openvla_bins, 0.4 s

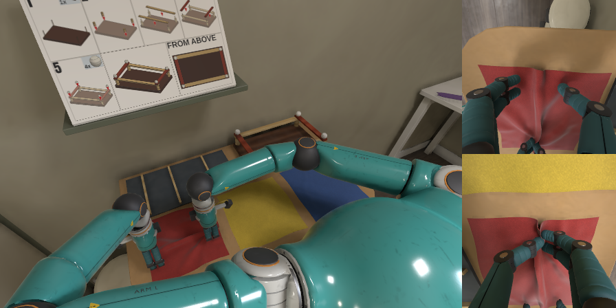R -72 250 758, 3 71 70, 39 64 -66, 0, tips 0 0 143, 12 11 145, -12 11 145. L -230 294 706, 3 71 70, -39 -64 66, 60, tips 0 39 146, 12 -37 147, -12 -38 147. Base. Camera 719, -3 -72 -69

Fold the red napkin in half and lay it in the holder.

128 128 128 128 128 128 0 128 128 128 128 128 128 128 128 128 128 129 129 128 128 128 105 128 124 128 128 132 128 128 132 128 128 128 128
